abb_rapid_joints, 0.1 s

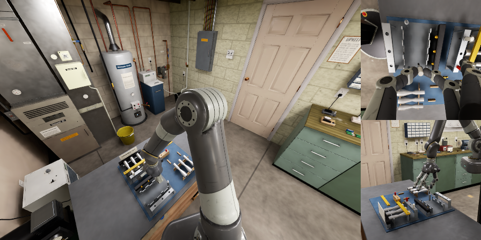R joints -1 25 28 130 -36 29 16, 444 190 164, 9 4 -100, 87 49 9, 9, tips 0 -18 175, 30 101 174, 0 14 177, -30 101 174. Torso joints 861. Base. Camera 24 135 924, 77 -20 -61, -26 -97 0
MoveAbsJ [-0.7,25.0,28.4,129.9,-36.5,29.1,16.0], vmax, fine, tool0;
g_MoveTo 8.8;
Set_thumb [0.0,-18.4,175.2];
Set_index [30.3,101.0,174.0];
Set_middle [0.0,13.7,176.9];
Set_ring [-30.3,101.0,174.0];
Set_torso [860.8];
Set_base [0.0,0.0,0.0];

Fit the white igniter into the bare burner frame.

MoveAbsJ [-5.0,21.2,28.7,136.3,-35.1,25.7,22.3], vmax, fine, tool0;
g_MoveTo 0.0;
Set_thumb [0.0,-11.2,172.6];
Set_index [30.3,100.6,174.2];
Set_middle [0.0,2.8,172.9];
Set_ring [-30.3,100.6,174.2];
Set_base [-0.1,0.0,0.0];
